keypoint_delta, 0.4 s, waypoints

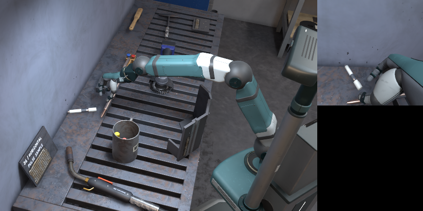R -122 1003 1127, -28 93 -26, -68 -1 73, 17, tips 15 24 124, 15 70 125, 6 43 74. Camera 1908, 7 67 74, 99 -10 0

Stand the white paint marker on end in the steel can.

R487531532500501498496500507t500500500i500500500m500500499
